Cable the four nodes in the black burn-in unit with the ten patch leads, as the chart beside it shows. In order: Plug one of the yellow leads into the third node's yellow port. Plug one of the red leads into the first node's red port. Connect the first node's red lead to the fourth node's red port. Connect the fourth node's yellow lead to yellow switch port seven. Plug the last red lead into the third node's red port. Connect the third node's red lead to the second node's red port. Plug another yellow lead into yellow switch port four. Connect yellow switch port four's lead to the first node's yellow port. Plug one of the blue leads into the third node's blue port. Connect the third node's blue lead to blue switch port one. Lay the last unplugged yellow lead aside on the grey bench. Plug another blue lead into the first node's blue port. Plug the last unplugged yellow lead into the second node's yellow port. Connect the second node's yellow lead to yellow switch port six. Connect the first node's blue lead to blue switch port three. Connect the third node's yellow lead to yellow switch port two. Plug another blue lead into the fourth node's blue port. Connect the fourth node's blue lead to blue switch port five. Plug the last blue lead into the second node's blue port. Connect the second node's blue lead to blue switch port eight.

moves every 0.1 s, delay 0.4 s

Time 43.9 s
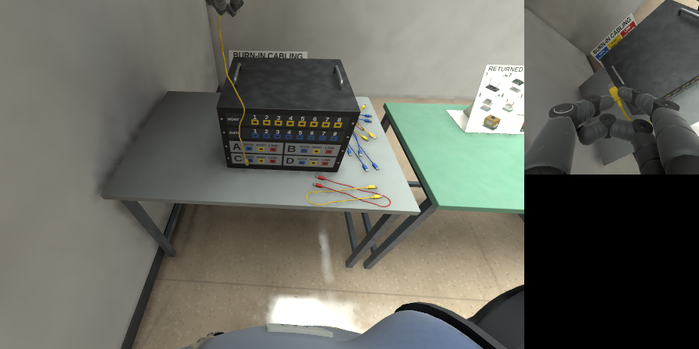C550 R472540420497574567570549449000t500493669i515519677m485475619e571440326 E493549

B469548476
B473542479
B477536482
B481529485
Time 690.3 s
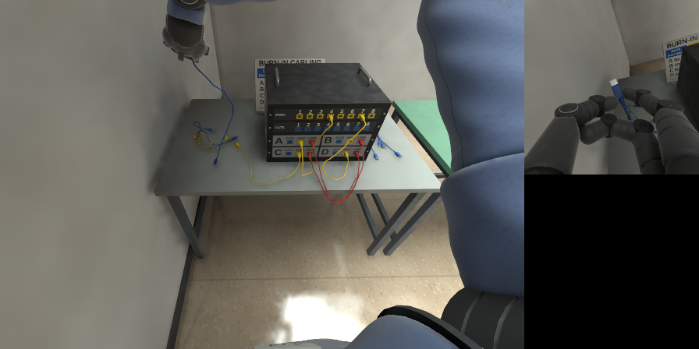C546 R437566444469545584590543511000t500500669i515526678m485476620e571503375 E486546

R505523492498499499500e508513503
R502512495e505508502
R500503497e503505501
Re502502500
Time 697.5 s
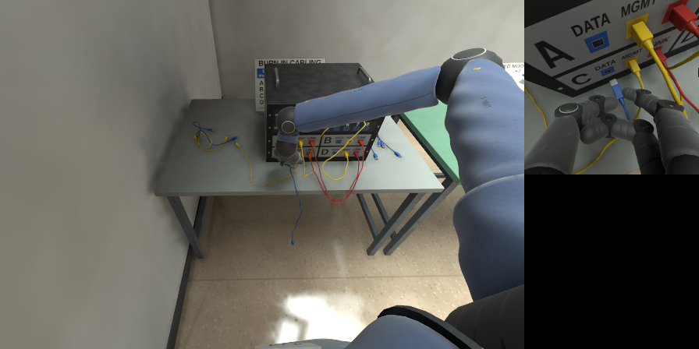C546 R527679437511581557591516461000t500500669i515526678m485476620e613555373 E486546

hold
R499498499
hold
hold
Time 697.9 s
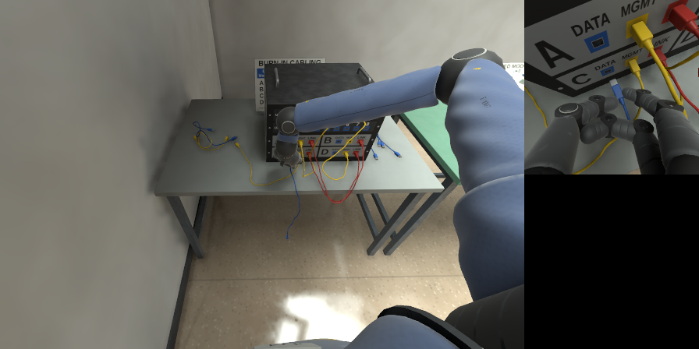C546 R527679437511581557591516461000t500500669i515526678m485476620e613555373 E486546

hold
hold
hold
hold
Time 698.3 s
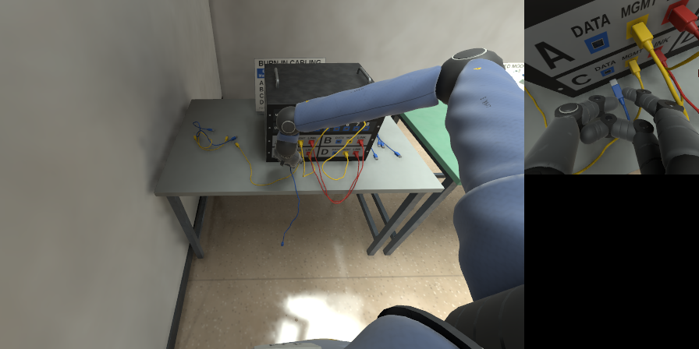C546 R527679437511581557591516461000t500500669i515526678m485476620e613555373 E486546

hold
hold
hold
hold
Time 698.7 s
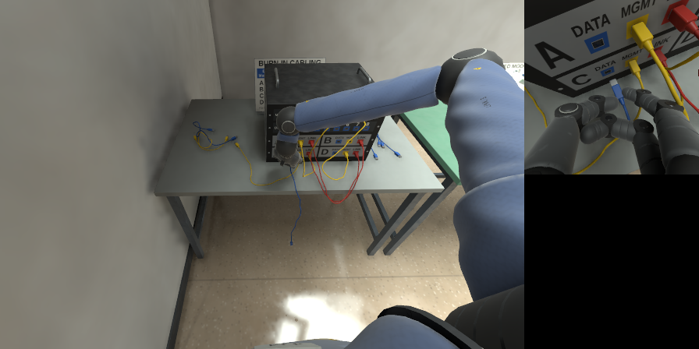C546 R527679437511581557591516461000t500500669i515526678m485476620e613555373 E486546

hold
hold
hold
hold
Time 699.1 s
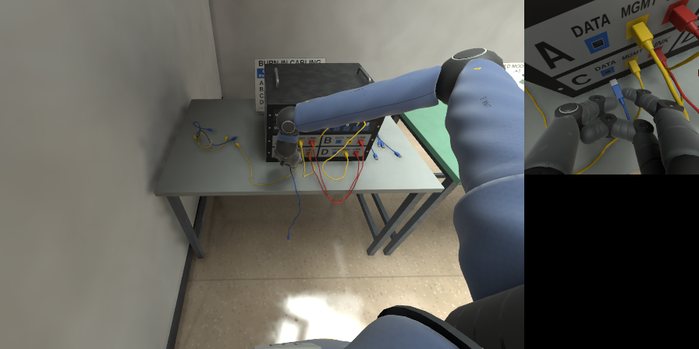C546 R527679437511581557591516461000t500500669i515526678m485476620e613555373 E486546

hold
hold
hold
hold
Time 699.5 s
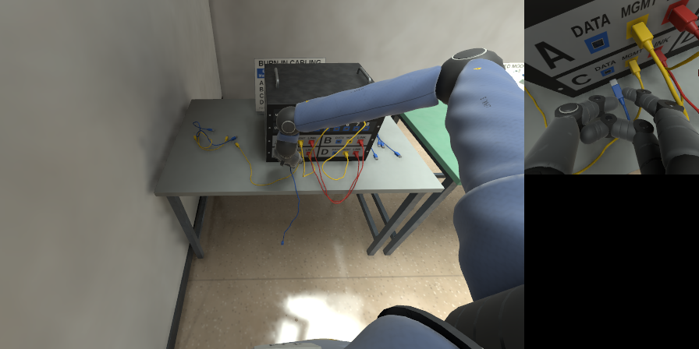C546 R527679437511581557591516461000t500500669i515526678m485476620e613555373 E486546

hold
hold
hold
hold
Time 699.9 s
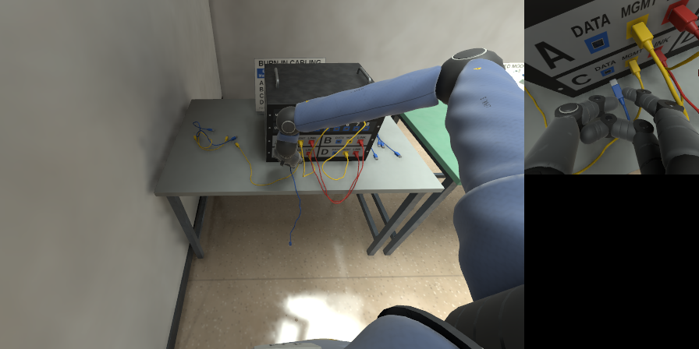C546 R527679437511581557591516461000t500500669i515526678m485476620e613555373 E486546

hold
hold
hold
hold
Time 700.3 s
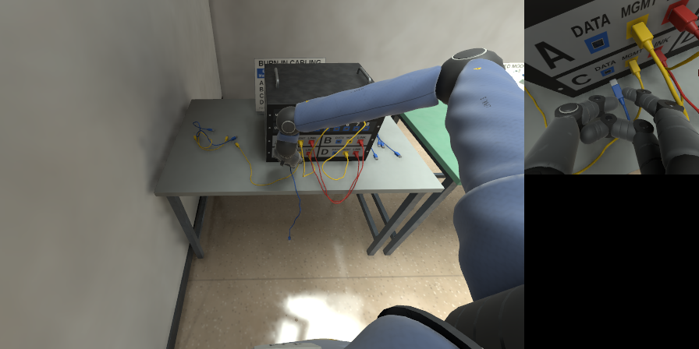C546 R527679437511581557591516461000t500500669i515526678m485476620e613555373 E486546

hold
hold
hold
hold
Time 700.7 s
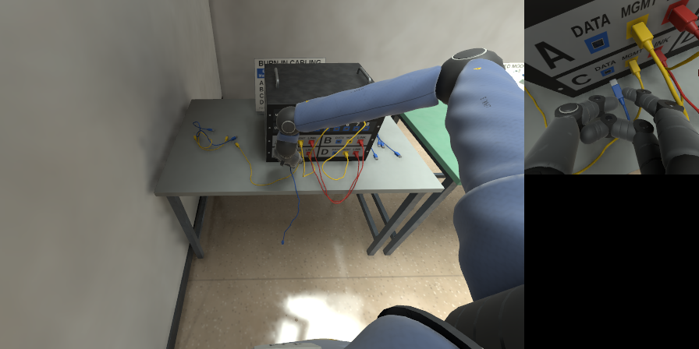C546 R527679437511581557591516461000t500500669i515526678m485476620e613555373 E486546

hold
hold
hold
hold
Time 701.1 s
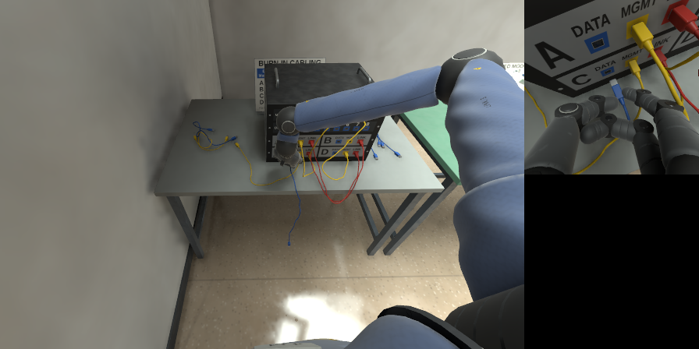C546 R527679437511581557591516461000t500500669i515526678m485476620e613555373 E486546

R498499505500501500500
R497499511499501500500
R498499509
hold
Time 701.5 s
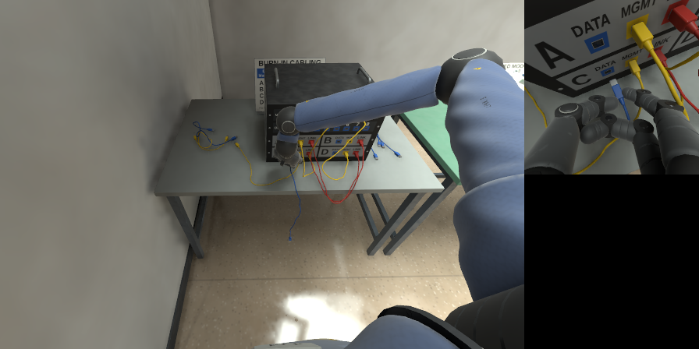C546 R527679437511581557591516461000t500500669i515526678m485476620e613555373 E486546

hold
hold
hold
hold
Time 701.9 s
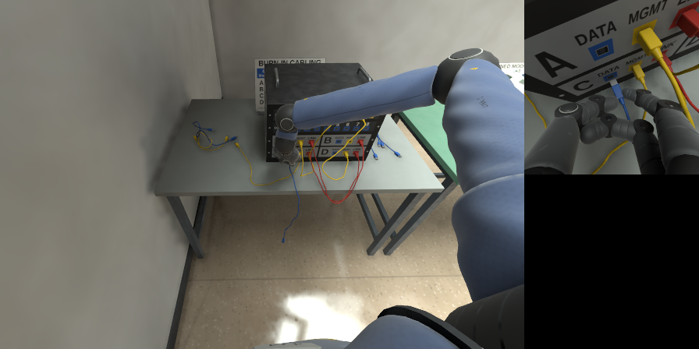C546 R527679440511582556590515460000t500500669i515526678m485476620e612555373 E486546

hold
hold
R499498499
R498498500
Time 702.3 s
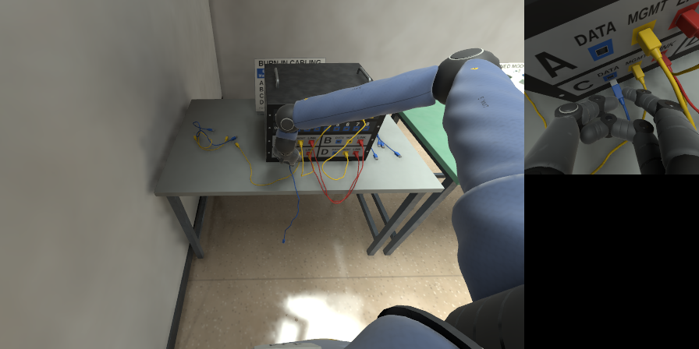C546 R527679440511582556590515460000t500500669i515526678m485476620e612555373 E486546

R498498501
R499498502
R499498502
R499498502
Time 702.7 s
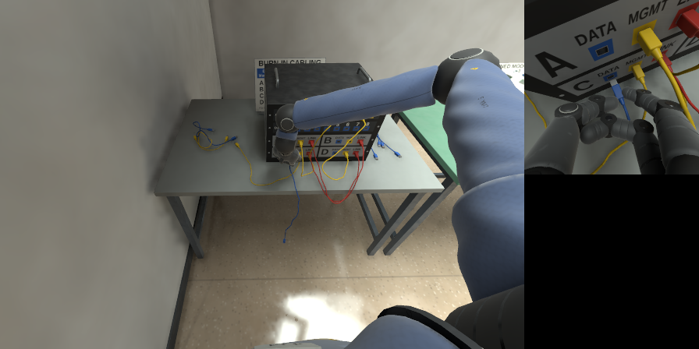C546 R527679440511582556590515460000t500500669i515526678m485476620e612555373 E486546

R499498502
R500498501500500502500
R500498501
R500498501500500502500
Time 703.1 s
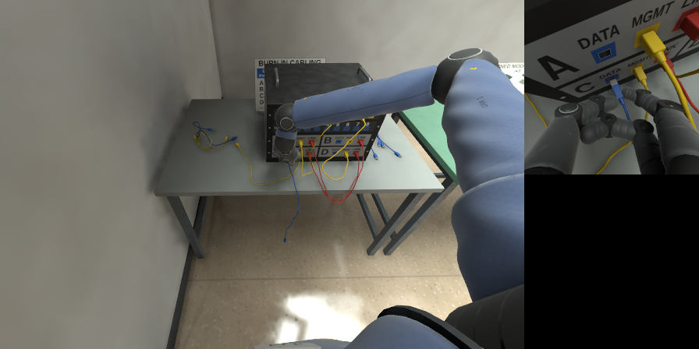C546 R526679441511582556590515460000t500500669i515526678m485476620e611555374 E486546

R499498502
R499499502500500499500
R499499502500500497500
R499499501501500495500
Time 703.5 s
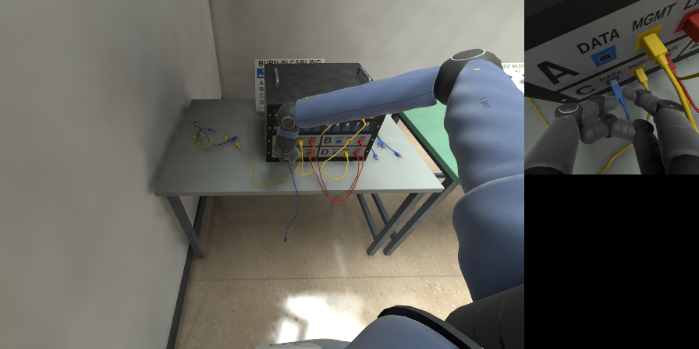C546 R526679443510582556590517460000t500500668i515526678m485476620e613556373 E486546

R499499501501499495500
hold
R500498501500500500500
R500498501500500502500
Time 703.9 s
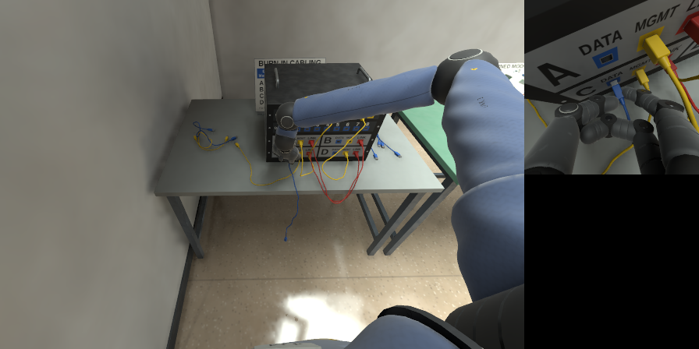C546 R526679443511582556590515459000t500501668i515526678m485476620e612556374 E486546

R500497501500500503500
hold
R499498501500500501500
hold
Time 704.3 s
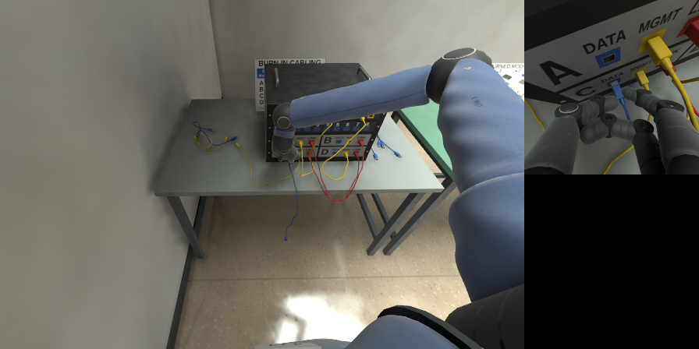C546 R526679444513582556591513460000t500501668i515527678m485476620e609556375 E486546

hold
R500498500504501501500
R500498499509501501500
R500499499511501502500
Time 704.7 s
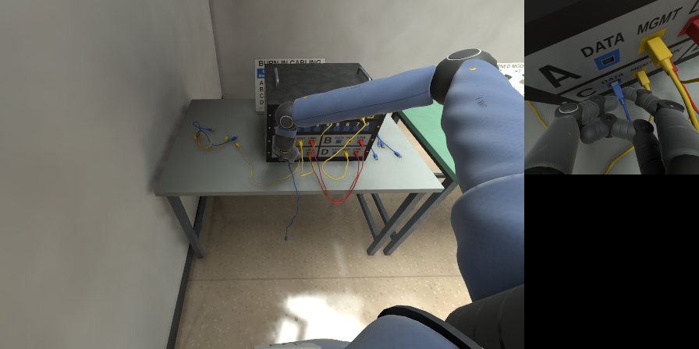C546 R526679444511582556590516459000t500501668i515527678m485476620e611556374 E486546

R499499499510501502500
R500498499510501502500
R500498499511501502500
R500498499511501502500
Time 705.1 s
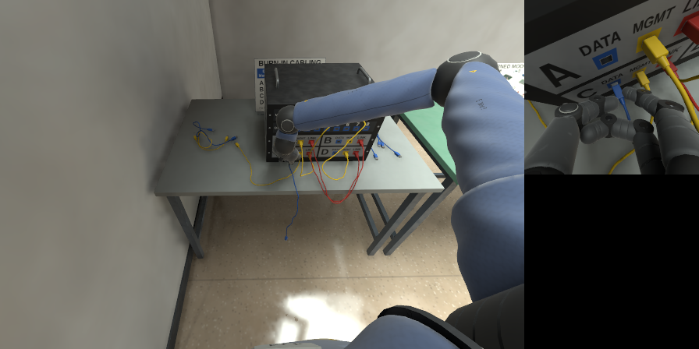C546 R526679444511578562589520460000t500501668i515527678m485476620e612557373 E486546

R500498499510501502500
R500498499507501501500
hold
hold
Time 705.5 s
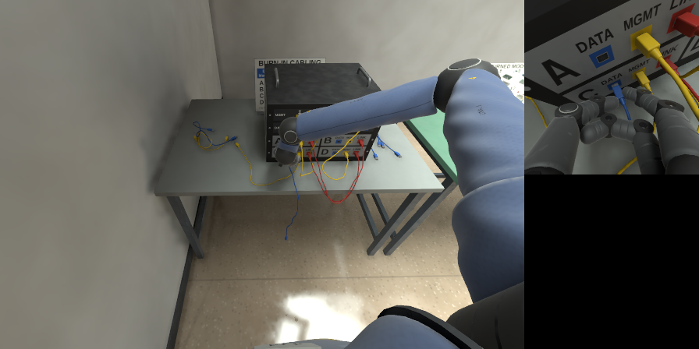C546 R526679444510569572588528461000t500501668i515527678m485476620e614560372 E486546

hold
R499498500
R498498501
R497498503
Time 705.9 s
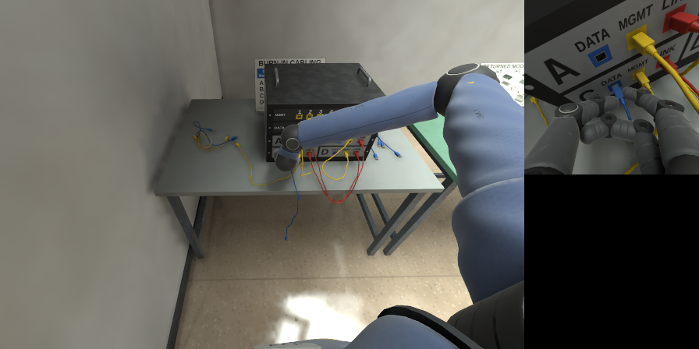C546 R526679444509563577587532463000t500500668i515526678m485476620e615562372 E486546

R497498505
R498497507
R498497508
R498498509
R498499509
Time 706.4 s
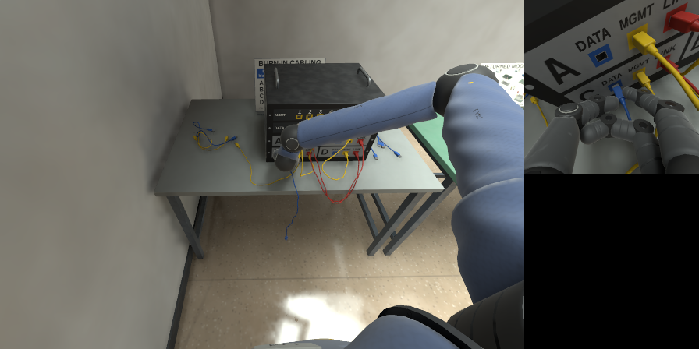C546 R526679444510563577587532463000t500501668i515527678m485476620e615563372 E486546

R498498508
R498498508
hold
Rt500496500
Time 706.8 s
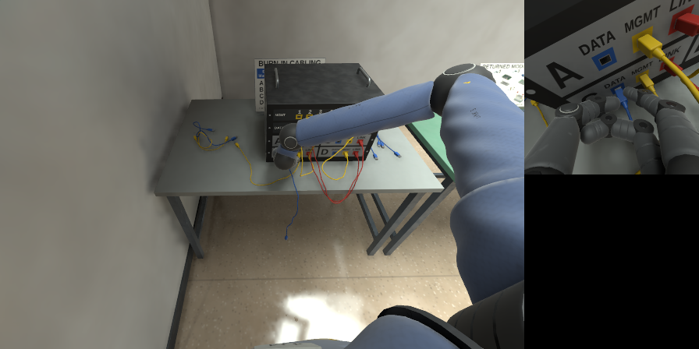C546 R525679447510563577587532462000t500502667i515528678m485476620e613563373 E486546

R499499501t500492500
R500498498t500489501
R498497496t500489500
R497496494t500495499
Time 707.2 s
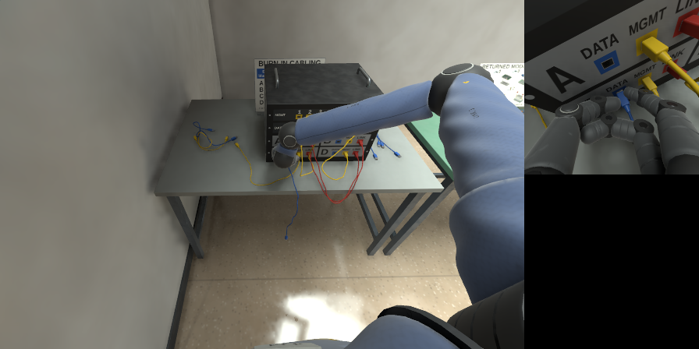C546 R525679449510563577587532462000t500503666i515529678m485476620e613563373 E486546

Rt500505498
Rt500509499
Rt500508500
R494496496t500510498
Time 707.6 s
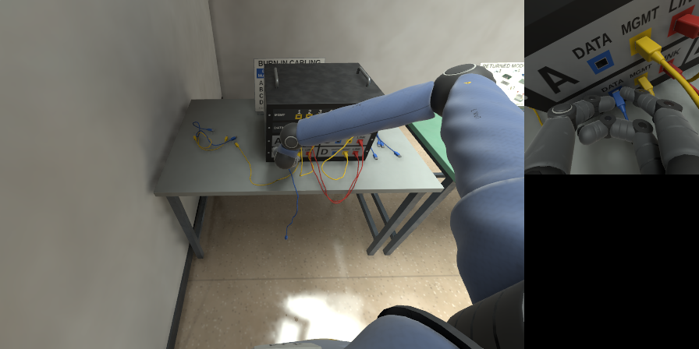C546 R526680447510563577587532462000t500492667i515522677m485475619e614563372 E486546

Rt500515495
Rt500518490
Rt500518489
Rt500515491
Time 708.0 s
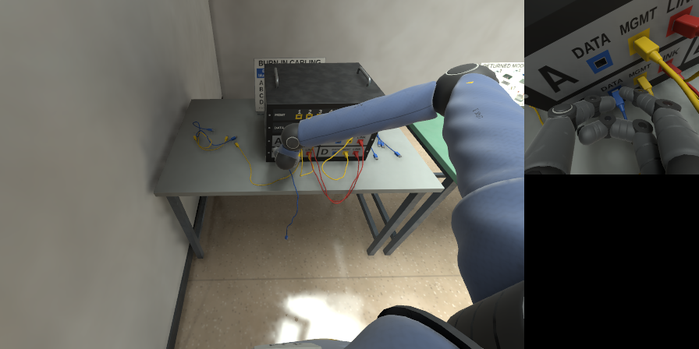C546 R527679447510563577587532463000t500495666i515522678m485475619e614562371 E486546

R499498499t500512492
hold
hold
hold
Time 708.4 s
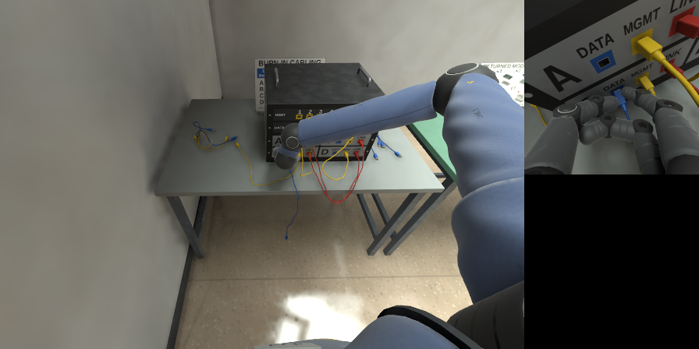C546 R526679447510563577587533463000t500500667i515525679m485475619e615562372 E486546

hold
Rt500497502i500487495
R500498498t500482507i500502499
Rt500487502i500503498
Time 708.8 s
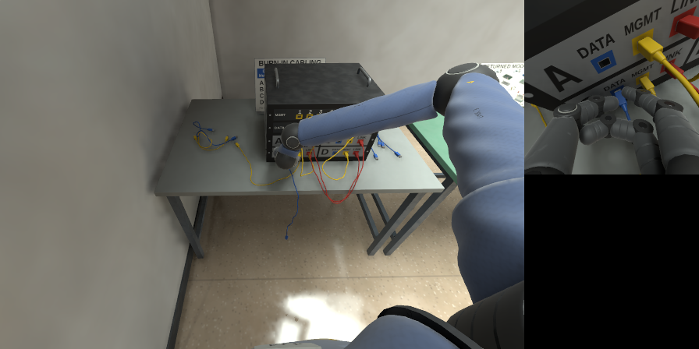C546 R526679447509563577587532463000t500500667i515526679m485475619e615562372 E486546

Rt500489500i500505498
Rt500489499i500504499
Rt500495500i500500501
Rt500500499i500498501
Rt500505496i500497501
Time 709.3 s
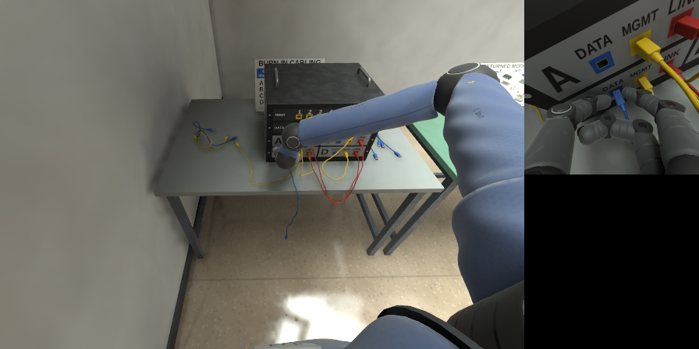C546 R526679447509563577587532463000t500487671i515527677m485475619e615562372 E486546

Rt500505496
Rt500503498
Rt500499502i500499501
Rt500498503i500498501
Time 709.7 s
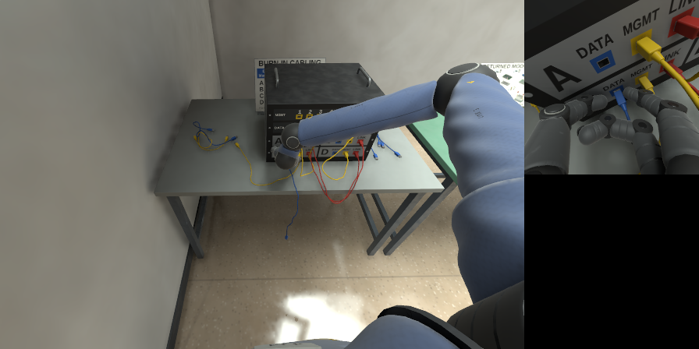C546 R526679447510563577587532463000t500482670i515528677m485475619e615562372 E486546

R499498498500501501500t500498503i500497501
R499499495501504503500
R499501491501507504500i500497499
R499502488501508505500i500498498
R499501489501508505500i500499497
